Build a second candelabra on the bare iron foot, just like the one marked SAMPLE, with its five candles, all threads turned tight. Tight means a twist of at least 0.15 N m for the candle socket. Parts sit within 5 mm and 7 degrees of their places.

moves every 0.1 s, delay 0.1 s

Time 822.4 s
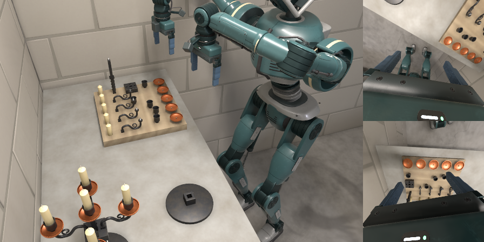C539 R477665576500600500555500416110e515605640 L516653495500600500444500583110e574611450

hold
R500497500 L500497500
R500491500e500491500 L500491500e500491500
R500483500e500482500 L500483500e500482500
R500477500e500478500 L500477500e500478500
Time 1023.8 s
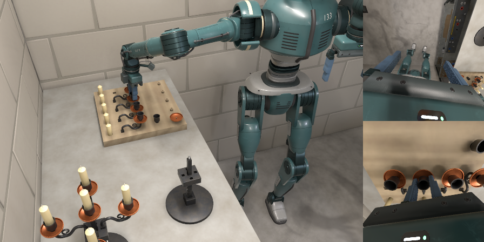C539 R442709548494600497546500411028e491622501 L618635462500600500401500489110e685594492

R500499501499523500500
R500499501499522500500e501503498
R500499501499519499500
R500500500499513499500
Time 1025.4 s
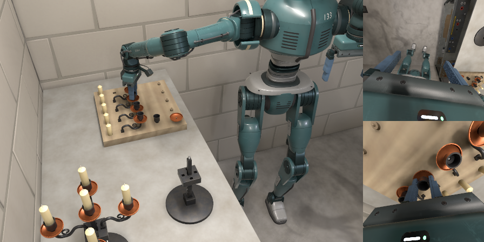C539 R442709549495600497479496402027e491623500 L618635462500600500401500489110e685593492

R500500499
R500500499500501500500
R500500499499507500500
R500500500499510500500
R500499501500506500500
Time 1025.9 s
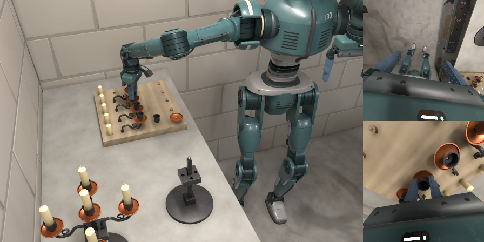C539 R442709548495600496473495404027e491622500 L618635462500600500401500489110e685593492

hold
hold
R500499501500509500500
R500499501500515499500
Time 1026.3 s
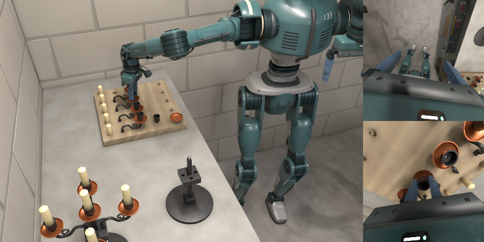C539 R442709548494600497469495405027e491622500 L618635462500600500401500489110e685593492

R500500501500511499500
hold
hold
hold
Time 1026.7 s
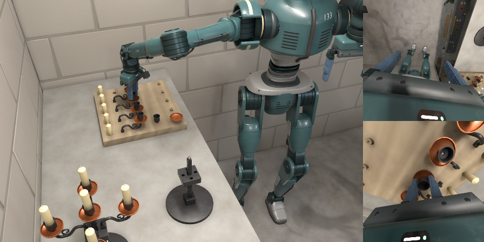C539 R442709548495600497457495410028e491622500 L618635462500600500401500489110e685593492

R501500501500501500512
hold
hold
hold
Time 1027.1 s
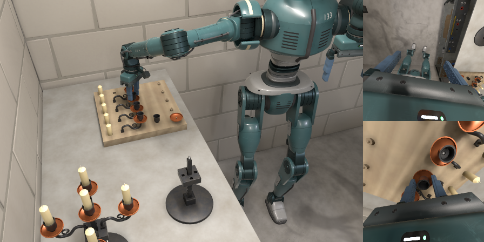C539 R442709549495600497457495410040e491622500 L618635462500600500401500489110e685593492

R500492500
R501479500
R501476500500491500500
R501484499499475499500
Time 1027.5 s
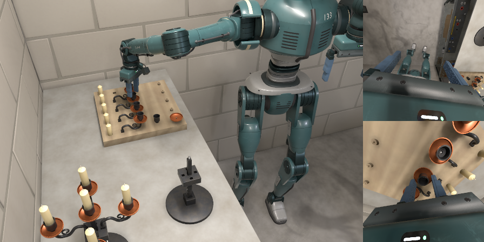C539 R442703549495600497458495409040e492621499 L618635462500600500401500489110e685593492

R501491499499462497500
R501493499500454497500
R502493499500451497500
R503494499501450497500
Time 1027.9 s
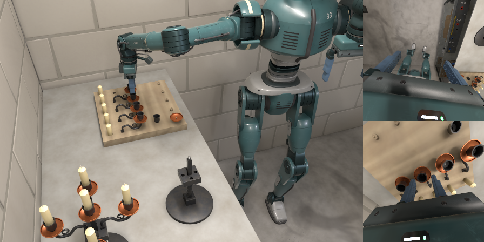C539 R443699548501600495517495402040e492620500 L618635462500600500401500489110e685593492

R503496498502449497500
R502498497502450497500
R501499498503450497500
R501500498503450498500
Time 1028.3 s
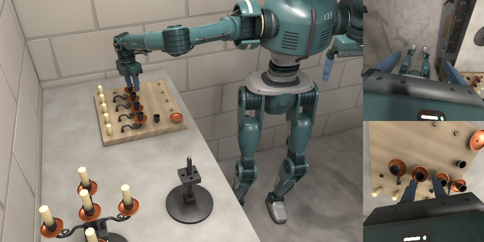C539 R444697547508600502581495441040e492619499 L618635462500600500401500489110e685593492

R501500497503450499500e509501489
R501500497503450500500
R500500497503449501500
R500500496503450501500
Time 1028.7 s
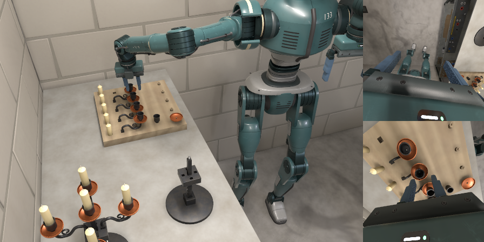C539 R444697546504599512599495514040e496618495 L618635462500600500401500489110e685593492

R499499496504450501500
R499500496503449502500
R499500495502450503500
R499500494502449503500
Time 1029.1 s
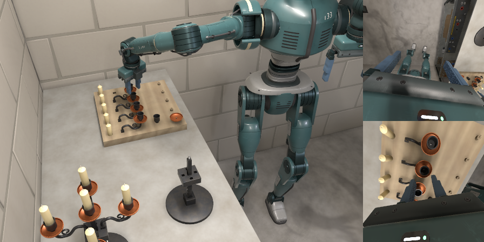C539 R444697544490599514561495579040e500614492 L618635462500600500401500489110e685593492

R499500494502449503500
R500500494501449503500
R500499493500450504500
R500499492499449504500
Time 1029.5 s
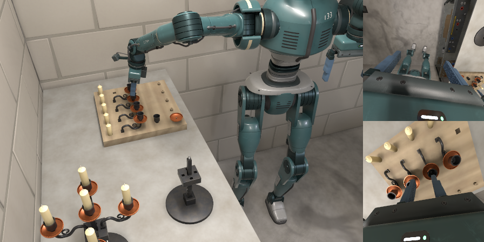C539 R443697541478598503489494599040e501606493 L618635462500600500401500489110e685593492

R501500492499449503500
R502500493498449503500
R503500492497449502500
R504500492497449502500
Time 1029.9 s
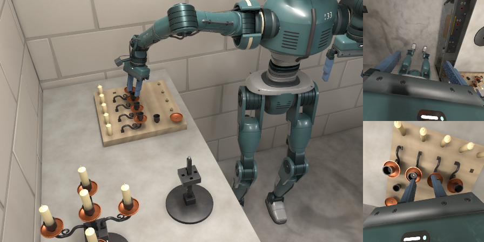C539 R444696538478596483423494564040e497602499 L618635462500600500401500489110e685593492

R504500492497450502500
R504500493497451501500
R505500495497457500500
R504500497497468500500
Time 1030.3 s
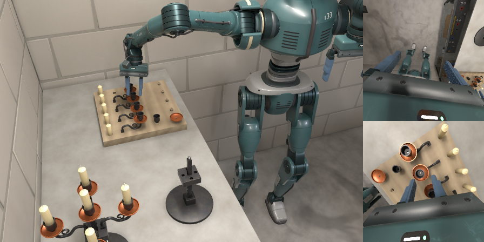C539 R446696535496595469400493494040e492604505 L618635462500600500401500489110e685593492

R502500498498480500500
hold
hold
R500500500500500500500
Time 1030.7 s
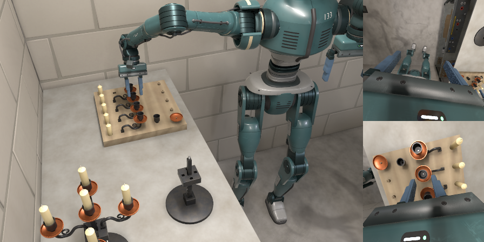C539 R447696534504594467405493469040e490605508 L618635462500600500401500489110e685593492

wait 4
R501508498
R502516496499500499500
R501519494
R501518493
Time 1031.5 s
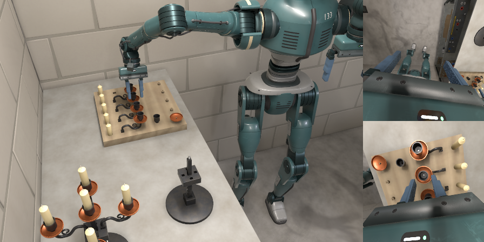C539 R447700533505594466405494469040e489606509 L618635462500600500401500489110e685593492

R501517494
R501514495
R500508497
hold
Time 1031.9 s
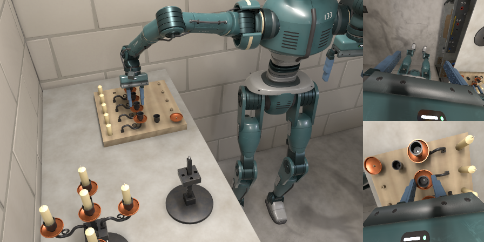C539 R448707531505594466405494469040e487609510 L618635462500600500401500489110e685593492

hold
hold
R501500500500500500460
hold
R500500500
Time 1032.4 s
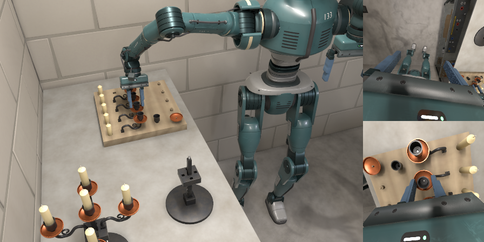C539 R448708530505594466405494469034e487609510 L618635462500600500401500489110e685593492

hold
hold
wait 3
R501492500
R502477501
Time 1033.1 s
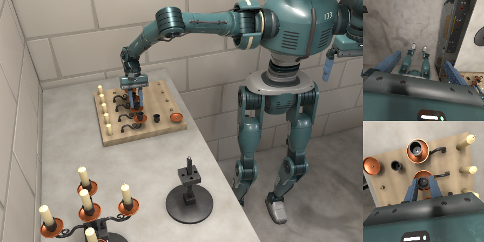C539 R448708530505594466405494469028e487609510 L618635462500600500401500489110e685593492

R502464499500501500500
R501459497500503500500
R503458489500506500500
R508457476500509499500
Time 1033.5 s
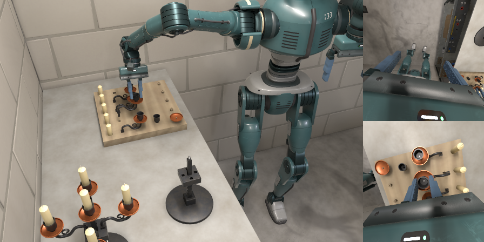C539 R448695530504594466404494472028e492603506 L618635462500600500401500489110e685593492

R513462464500511499500
R518473456500512500500
R521481451500513500500
R522484450499513499500
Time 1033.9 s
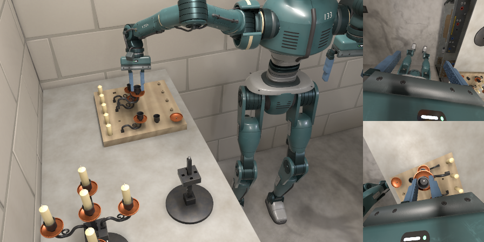C539 R454679515499594466401494488028e508594494 L618635462500600500401500489110e685593492

R522485451499513499500
R522485451500513499500
R522485452500513499500
R522486452500513499500
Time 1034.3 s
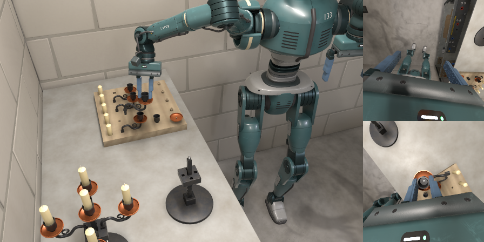C539 R464672493493594466400495508028e530590484 L618635462500600500401500489110e685593492

R522485451500513500500
R522486452499513500500
R522485452499513500500
R522485453499513499500
